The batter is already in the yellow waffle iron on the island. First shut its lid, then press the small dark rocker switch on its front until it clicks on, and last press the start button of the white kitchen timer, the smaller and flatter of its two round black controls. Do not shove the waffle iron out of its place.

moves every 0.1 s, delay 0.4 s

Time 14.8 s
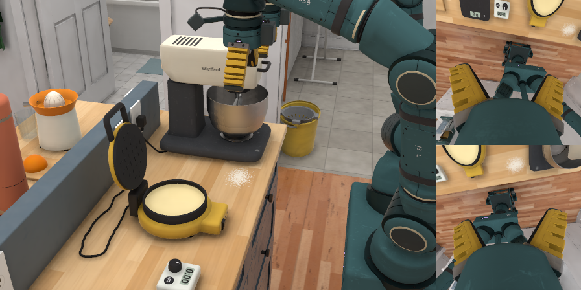C530 R532607560500600500526500597087e614572570 L513590472500600500526500597087e581571433

hold
L497501504500502501500
L492504509499505502500
L486507515497509504500
L481508519497513505492
L478509523497515506500
L475511525496516507492
L474512526496516508500
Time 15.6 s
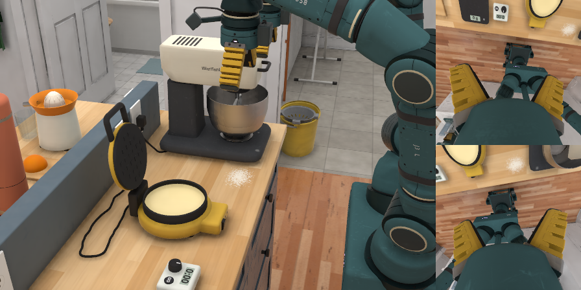C530 R532607560500600500526500597087e614572571 L511591475498600499530502595087e580571433

L474512527496517508491
L475511526496517507500
L475512526496517507492
L475512526496516508500
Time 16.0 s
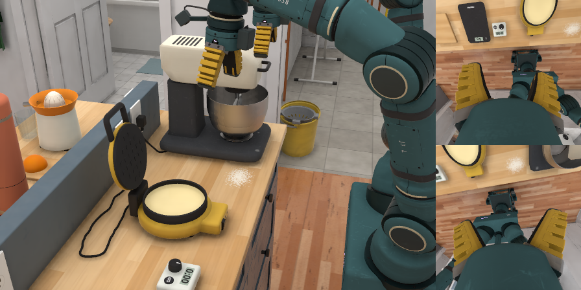C530 R532607560500600500526500597087e614572570 L501595484489599495550510586072e574572439

L475512526496516508491
L475512525496517507500
L474513526496517507491
L474513525497517508500
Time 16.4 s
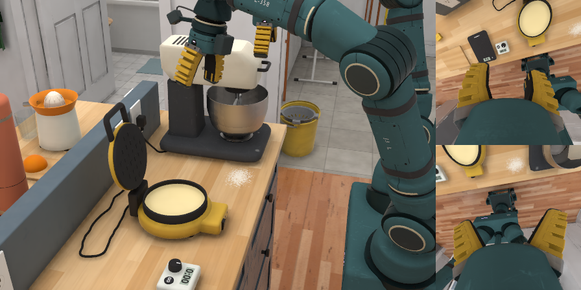C530 R532607560500600500526500597087e615572570 L491600495477597493568521571058e566574446

L474513525497517508491
L474513524496517508500
L474514525496516507496
L474514525496517507500
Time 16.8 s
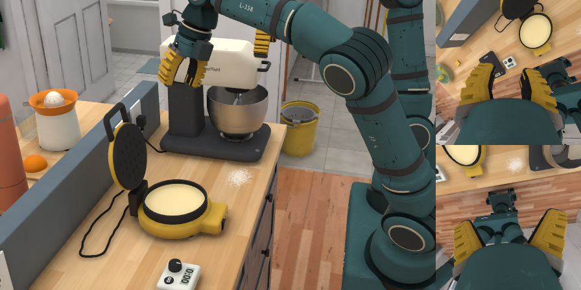C530 R532607560500600500526500597087e615572570 L480606506466594494580532551043e559576453

L474515524496517507500
L474515523497517508500
L474515523497517508500
L474516522496516508500
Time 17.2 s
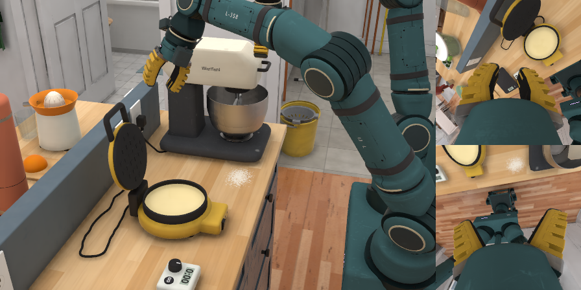C530 R532607560500600500526500597087e615572570 L469611517456590499586543529033e553580460

L474517522496517508500
L476518519497516507500
L478518515497514506500
L483514510498511505500
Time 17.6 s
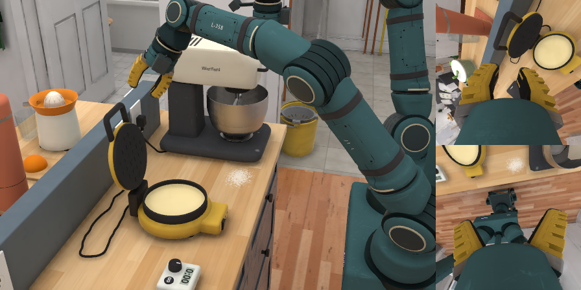C530 R532607560500600500526500597087e615572570 L458617527447585506585552505033e546586465

L489510507499508504500
L494506503
L498503501500501501500
hold
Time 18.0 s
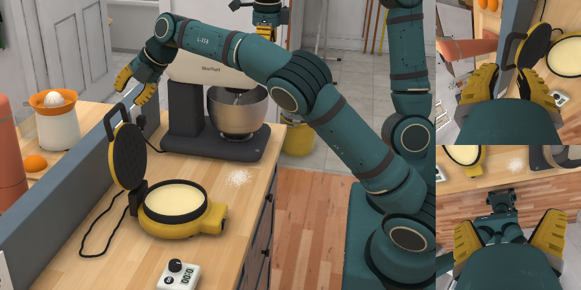C530 R532607560500600500526500597087e615572570 L448625534442580513579560484033e539592470

hold
L499501500
L495506500
L490512501
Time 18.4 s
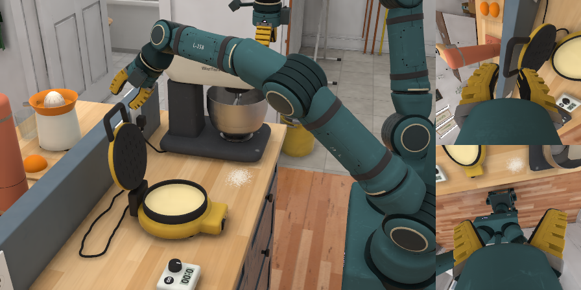C530 R532607560500600500526500597087e614572570 L446627535440579516576562480033e538594471

L486518503
L483521504
L483521504
L484519503
L488515502
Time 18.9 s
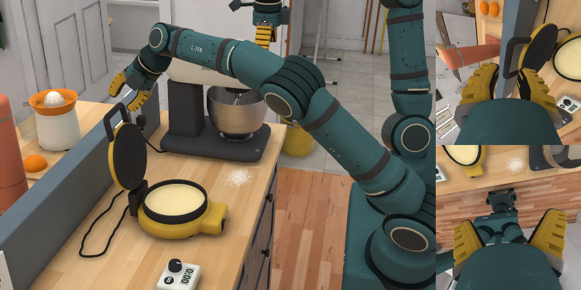C530 R532607560500600500526500597087e614572570 L444629535440579516576562480033e536595471

L492511502
L496505501
L499502501
hold
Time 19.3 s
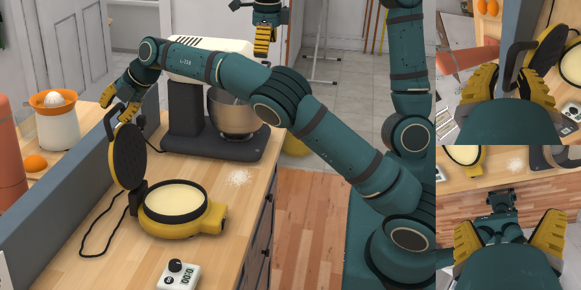C530 R532607560500600500526500597087e614572570 L437638537441579516576562480033e531602475

L500500500500501500483
L500500500
hold
hold
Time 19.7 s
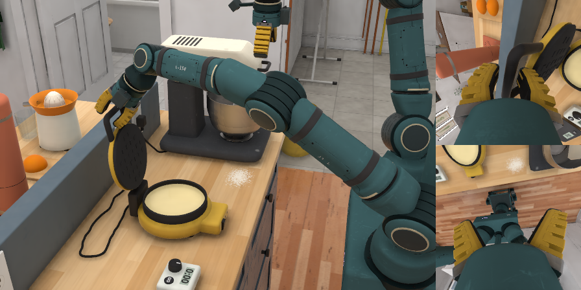C530 R532607560500600500526500597087e614572570 L435641537440579516576562480033e530605476

hold
hold
L501500500
L506500499
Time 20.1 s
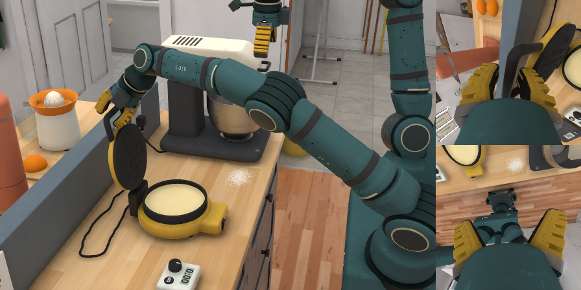C530 R532607560500600500526500597087e614572570 L435641537441579517576562479027e530605476

L512499497500500501500
L519497495
L526497493500500501500
L534498490500500502500
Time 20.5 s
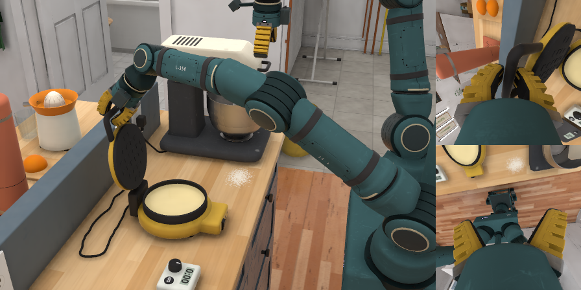C530 R532607560500600500526500597087e614572570 L435641537441579517576562479018e530604476

L539501489501500502500
L544505487501499502500
L549509487501500502500
L551514486500500503500e532475480
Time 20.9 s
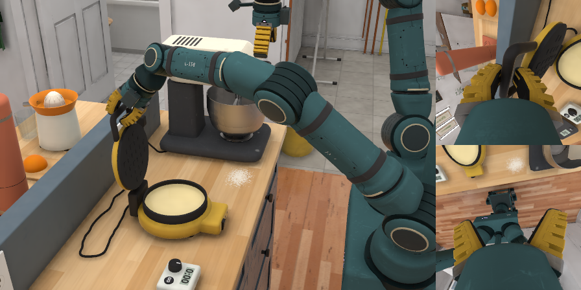C530 R532607560500600500526500597087e614572570 L443640536439578517575563479018e535597471

L552520486500500503500
L548526487501500503500
L546532487501500503500
L543536488
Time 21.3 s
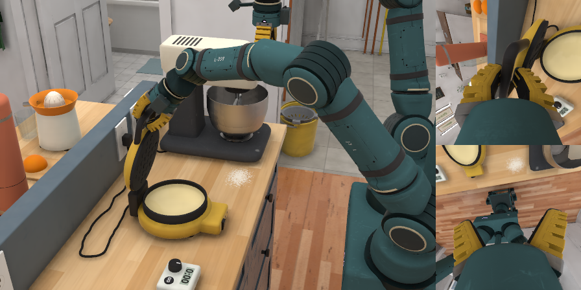C530 R532607560500600500526500597087e614572571 L460641531436575518572566480018e548584462

L538538490500500502500
L532540492501500503500
L528542493501500503500
L522540494501499502500
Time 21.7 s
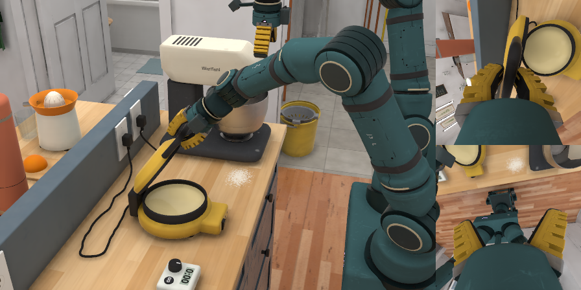C530 R532607560500600500526500597087e614572571 L481652525432571519569570481018e559576457

L517537495501499502500
L513535497501500502500
L509531498500500502500
L506526498500500501500
